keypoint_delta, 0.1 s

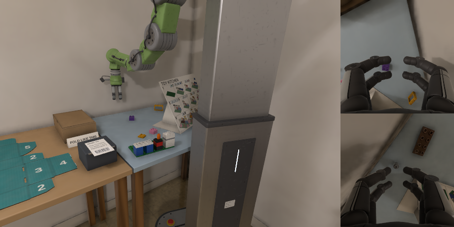R 326 407 1398, 0 100 -1, -17 -1 -99, 25, tips 19 -20 147, 18 21 146, -18 21 147, -18 -20 146. L -316 345 1198, 1 100 -1, -28 1 96, 23, tips 19 19 130, 18 -20 130, -18 -19 131, -18 19 131. Base. Camera 467, 1 34 94, 100 -3 0

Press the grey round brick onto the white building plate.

R500501501500500505499501497t500500500i500500500m500500500r500500500 L500500500502500495499500504t500500500i500500500m500500500r500500499 B500500500
